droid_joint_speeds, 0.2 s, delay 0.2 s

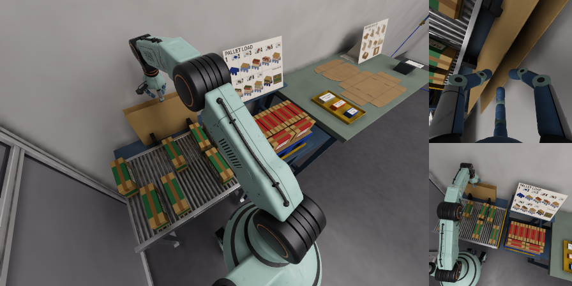R joints -8 47 51 -3 61 8, 714 86 269, 27 0 -96, 96 1 27, 35, tips 0 -26 147, 22 12 146, -22 13 146. Torso joints 306. Base. Head -31 55. Camera 32 173 748, 49 -30 -82, -52 -85 0

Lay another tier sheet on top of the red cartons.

[0.01, 0.05, 0.15, -0.03, -0.23, 0.01, 0.80, 0.000, 0.028, -0.001, -0.022, -0.010, -0.001, 0.025, -0.016, 0.000, 0.000, 0.000, 0.000, 0.00, 0.00, 0.00]
